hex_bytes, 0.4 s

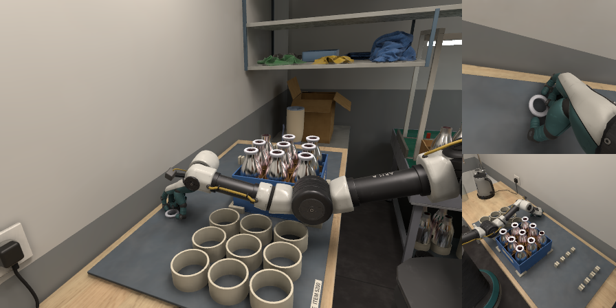R -217 496 764, -21 96 -20, -70 0 71, 32, tips 15 14 108, 15 79 109, 7 43 74, -10 40 66, -22 39 60. Base. Camera 1409, -2 36 93, 100 5 0

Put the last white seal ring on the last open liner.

800800800800800800BE08118497DF80E7C07E5800800800800800800800800800800800800
